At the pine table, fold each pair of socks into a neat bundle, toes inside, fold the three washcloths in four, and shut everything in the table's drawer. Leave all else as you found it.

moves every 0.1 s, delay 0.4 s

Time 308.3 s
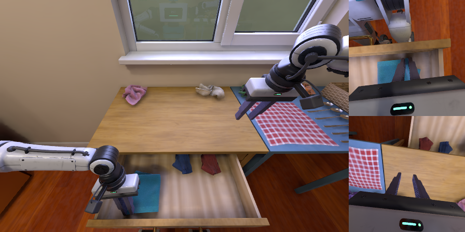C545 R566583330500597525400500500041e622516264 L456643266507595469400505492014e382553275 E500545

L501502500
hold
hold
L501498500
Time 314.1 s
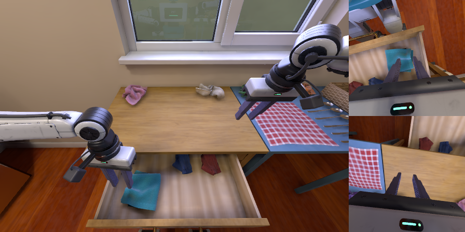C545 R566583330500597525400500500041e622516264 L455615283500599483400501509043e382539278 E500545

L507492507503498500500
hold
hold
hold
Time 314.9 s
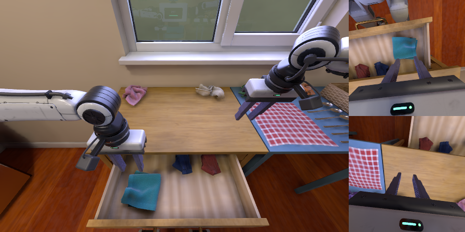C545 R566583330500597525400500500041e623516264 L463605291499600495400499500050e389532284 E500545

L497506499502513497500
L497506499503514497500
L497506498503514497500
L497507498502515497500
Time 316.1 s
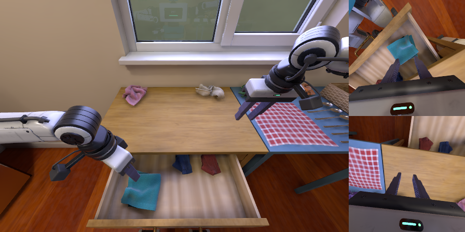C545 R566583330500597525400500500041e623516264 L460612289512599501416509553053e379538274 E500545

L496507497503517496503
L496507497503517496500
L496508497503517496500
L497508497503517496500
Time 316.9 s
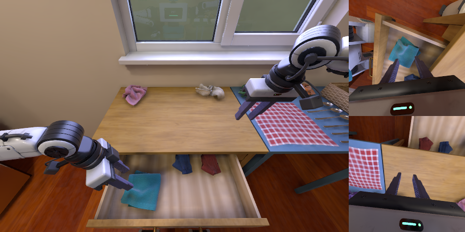C545 R566583330500597525400500500041e623516264 L456619287524597501456510589056e371540262 E500545

L497507497503516497500
L496506497503515497500
L496506497503514497500
L497506497503514497500
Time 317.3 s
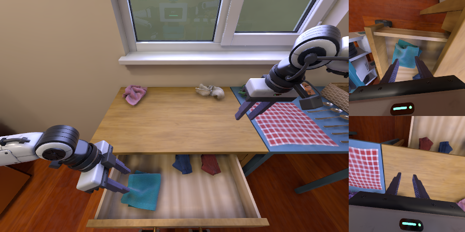C545 R566583330500597525400500500041e623516264 L455622286530595499480508598056e368542257 E500545

L497506498502513497500
L497506498502512497500
L498505497502511498500
L498502499501506499500
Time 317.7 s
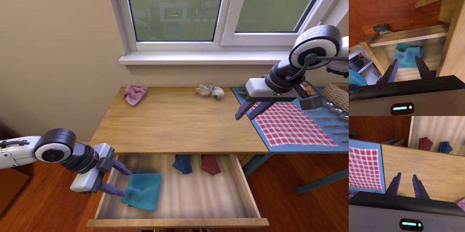C545 R566583330500597525400500500041e623516264 L453625285534594496503503600059e367542253 E500545

hold
L500500500
hold
L501501499
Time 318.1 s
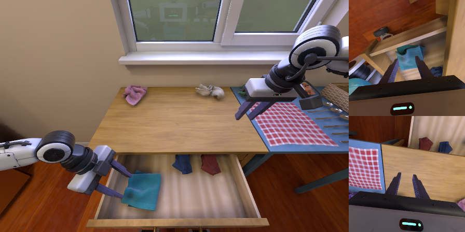C545 R566583330500597525400500500041e623516264 L452627283536593492521500598059e366543252 E500545

L501505498
L501511497500501500500
L501516497
L502518497e501504504
L501519496e501503504
L501518496e501505503
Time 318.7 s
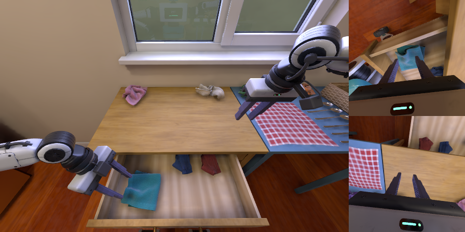C545 R566583330500597525400500500041e623516264 L452628283536593492521500598059e366543252 E500545

L502516496e501505503
L502513497e500504502
L500507498e500503500
Le499499500
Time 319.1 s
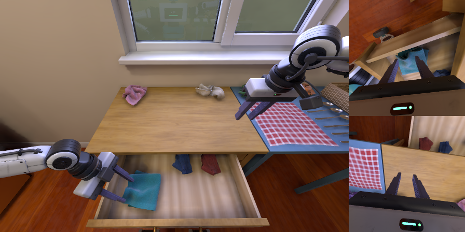C545 R566583330500597525400500500041e623516264 L453636282536593492522500598059e367545254 E500545

L500500500500500499500
L501500500500500499490
L500500500500500500490
L500500500500500500490
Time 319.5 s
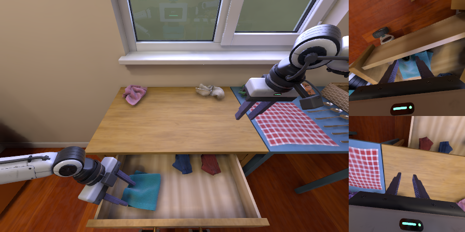C545 R566583330500597525400500500041e623516264 L453641280536593492522500598059e368548255 E500545

hold
hold
L500500500500500500495
hold
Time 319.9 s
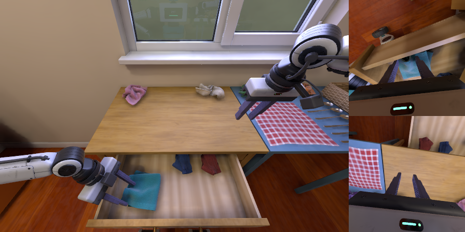C545 R566582330500597525400500500041e623516264 L453641280537593492522500598059e368547255 E500545

hold
L500500500500500500490
L500500500500500500490
L500500500500500500494
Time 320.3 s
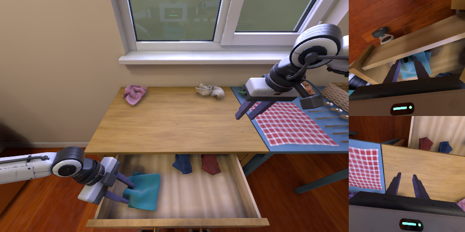C545 R566582330500597525400500500041e623516264 L453641280537593492522500598044e368547255 E500545

hold
hold
hold
hold
hold
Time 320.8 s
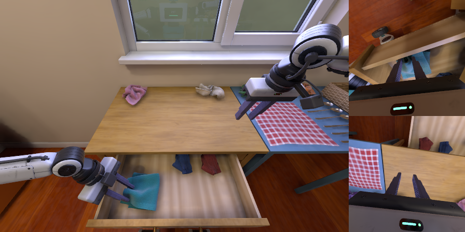C545 R566582330500597525400500500041e623516264 L453641280537593492522500598034e368547255 E500545

L499500499500500501490
L499500499500500501490
L500501500500500500495
hold
hold
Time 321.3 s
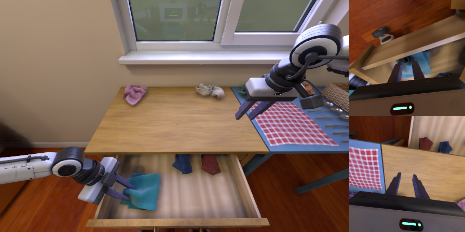C545 R566582330500597525400500500041e623516264 L453641280537593492522500598029e368547255 E500545

hold
L500500500500500500493
L500500500500500500493
L500500500500500500495
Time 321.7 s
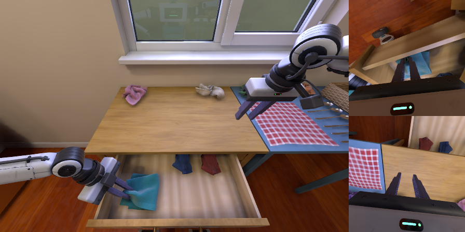C545 R566582330500597525400500500041e623516264 L453641280537593492522500598015e368547255 E500545

L500500500500500500495
L500500500500500500495
hold
hold
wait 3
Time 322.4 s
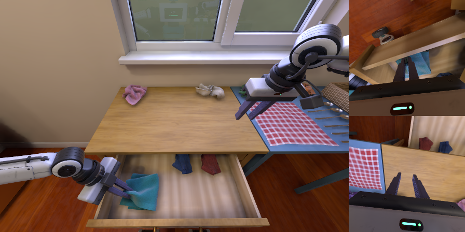C545 R566582330500597525400500500041e623516264 L453641280537593492522500598010e368547255 E500545

hold
Le500504498
Le500509495
L500499500
L501495500500500503500
L502489500501500506500
L503485500502500507500
L504484501502500508500
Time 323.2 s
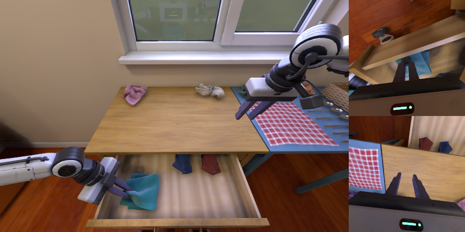C545 R566582330500597525400500500041e623516264 L453641280537593492522500598010e368549253 E500545

L506483500501500509500
L507483500501500509500
L508483500501500510500
L509484500502499511500
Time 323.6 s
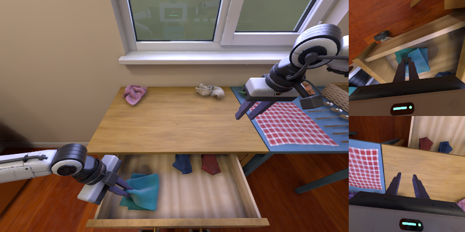C545 R566582330500597525400500500041e623516264 L454636280529596494522499598010e369548256 E500545

L511485499502500511500
L512485500502500511500
L515485499502500511500
L519485499502500511500
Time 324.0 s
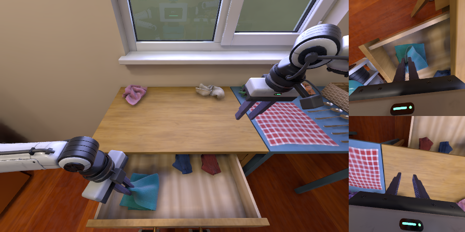C545 R566582330500597525400500500041e623516264 L457628280514599497521500598010e374548266 E500545

L522486499502500511500
L523487499502500511500
L524489498502500511500
L525491498502500511500e560491521
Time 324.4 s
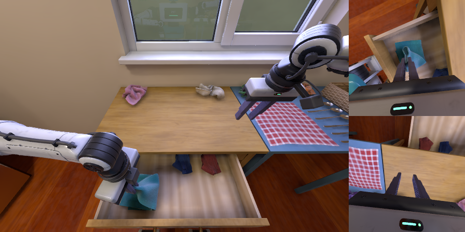C545 R566582330500597525400500500041e623516264 L464621280497600501521500598010e388547283 E500545

L524493499503500511500e557488516
L524496499503500510500
L525500498502500508500
L525503497501500506500
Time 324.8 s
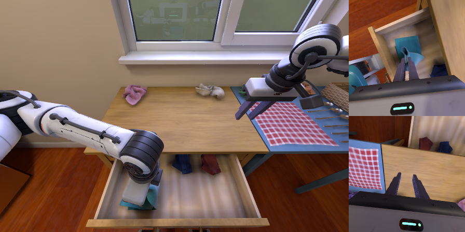C545 R566583330500597525400500500041e622516264 L474616279480598504521500598010e413545297 E500545

L524506497501500505500
L523507498501500505500
L522507499501500504500
L520508499501500504500
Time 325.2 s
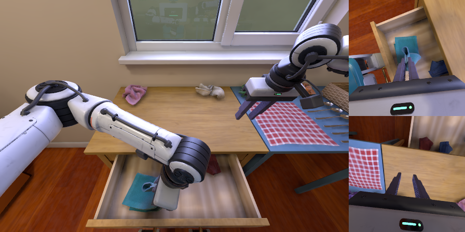C545 R566582330500597525400500500041e622516264 L485615279466594507521500598010e437542302 E500545

L518509499501500503500
L518510499
L516511499
L513511499500501500500
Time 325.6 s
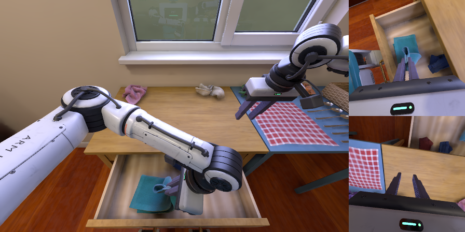C545 R566582330500597525400500500041e622516264 L495618278458591508520500598010e453544300 E500545

L511511499
L510510499
L506506500
hold
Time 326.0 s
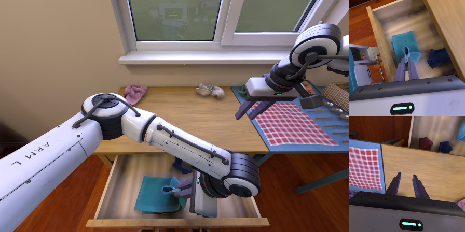C545 R566582330500597525400500500041e622516264 L502622277456590509521500598010e462547297 E500545

L500500500500500500500
hold
hold
hold
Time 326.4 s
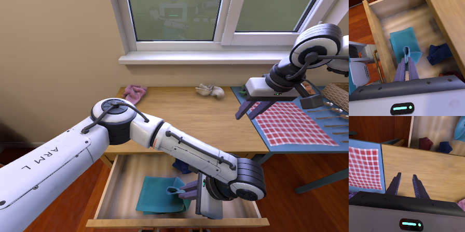C545 R566582330500597525400500500041e622516264 L506626277456589509521500598010e466550296 E500545

hold
Le499510498
Le497518497
L500499500500500501510e496519497
R500500500 L501499500e501507498
L502499500501499500530e503496500
L501497500e501490502
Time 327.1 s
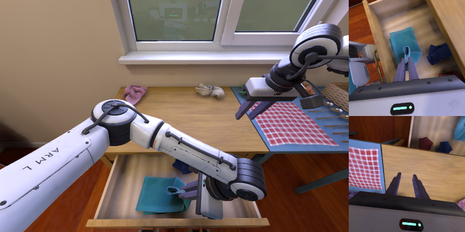C545 R566582330500597525400500500041e622516264 L506626277456589509521500598010e466550296 E500545

L500494500500498498500e500487503
L501488501501495495500e491481507
L500481502501492492504e484473510
L499476502501491490500e481466510
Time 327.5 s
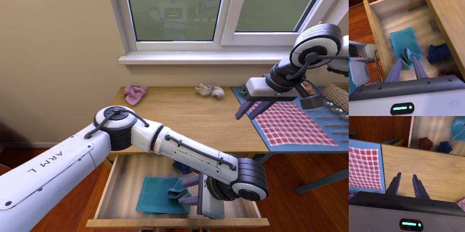C545 R566582330500597525400500500041e622516264 L506625277456589509520500598040e466554295 E500545

L498475502501490490500e476473509
L497481501501489490500e474486507
L494489500501487492500
L490495500501486494500
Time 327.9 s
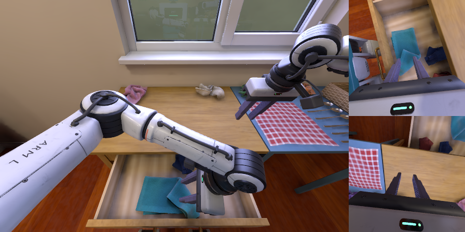C545 R566582330500597525400500500041e623516264 L506619278463593507512497599044e463546297 E500545

L486498499501485495497
L481498498501484495500
L477499498502483495500
L475499497502483495500
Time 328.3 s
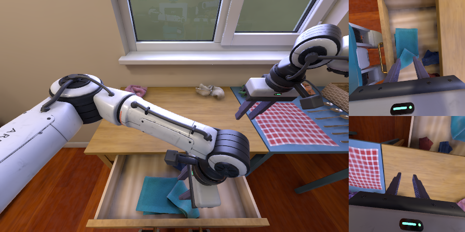C545 R566583330500597526400500500041e623516264 L504612278476597504493494600044e452538301 E500545

L474499497501483495496
L474500497501483495500
L475500497501483495500
L477499498501483495500
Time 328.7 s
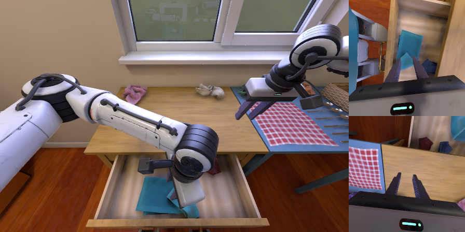C545 R566583330500597525400500500041e623516264 L495611277483599502468493594041e438538302 E500545

L480500498501483496497
L483502497501483498500
L484504497500483499500
L485507497500483499500
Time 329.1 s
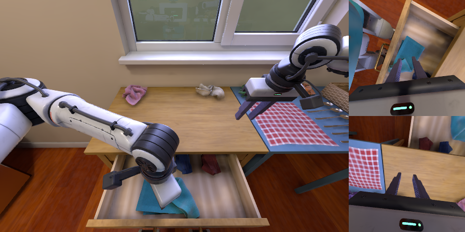C545 R566583330500597525400500500041e623516264 L484611276492600501444495582037e421539300 E500545

L486509497500484499500
L487511497500484499500
L488513497500484499500
L489514497500485499500
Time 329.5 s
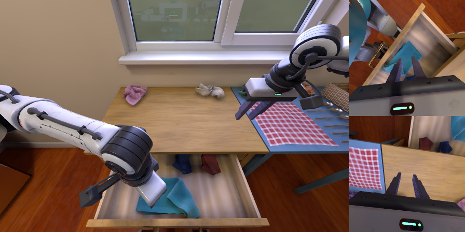C545 R566583330500597525400500500041e622516264 L476612275496600500424497565034e408541296 E500545

L490514497500486499500
L491514497500487499500
L493514497500488499497e491507492
L493514497500489500500e492506494
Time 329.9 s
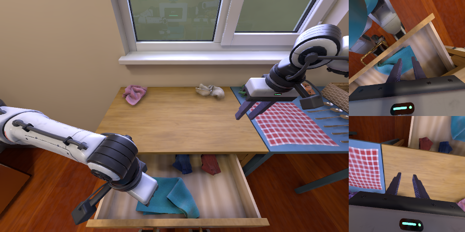C545 R566583330500597525400500500041e623516264 L471617274498600499410498544034e400545291 E500545

L494512497500489500500e494507494
L495511497500490499500
L496509498501493499500
L498505499500496500500
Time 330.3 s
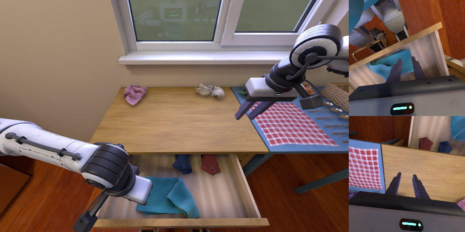C545 R566583330500597525400500500041e623516264 L467623272499600499403499525034e395548287 E500545

L500501500500499500500
hold
L500500500
L500502500
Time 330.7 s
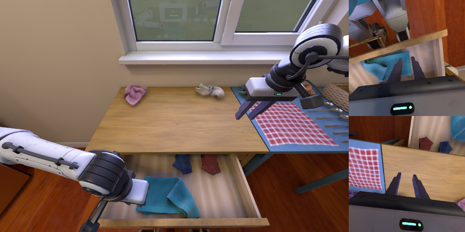C545 R566582330500597526400500500041e623516264 L465628271500600499401500512031e392552284 E500545

L500508500500500499500
L501514499500500498500
L501518499500501498500
L501520499500501497500
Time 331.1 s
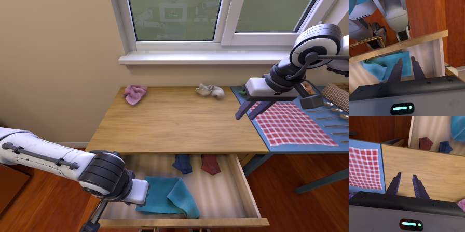C545 R566582330500597525400500500041e623516264 L465628271500600499401500512031e391552284 E500545

L501521499500501497500
L500520499500501498500
L501517499500501498500
L501513499500500498500
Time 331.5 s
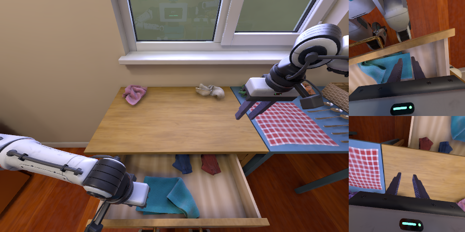C545 R566582330500597525400500500041e623516264 L465635271503600499401503513031e390555282 E500545

L500507499
hold
hold
hold
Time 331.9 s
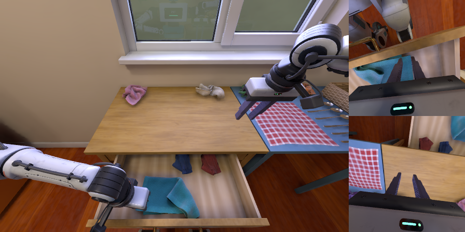C545 R566582330500597525400500500041e622516264 L466643270506600499401506514031e389559279 E500545

L500501500
L500502500
L500502500
L500503500
L500503500
L500503500500500500494
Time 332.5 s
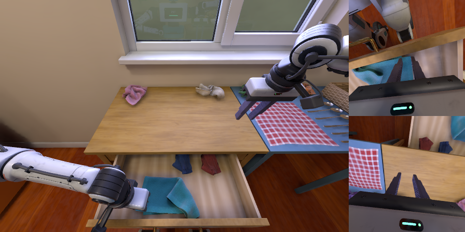C545 R566582330500597525400500500041e623516264 L465644270507600499401507514031e388560278 E500545

L500504500
hold
L500502500
hold
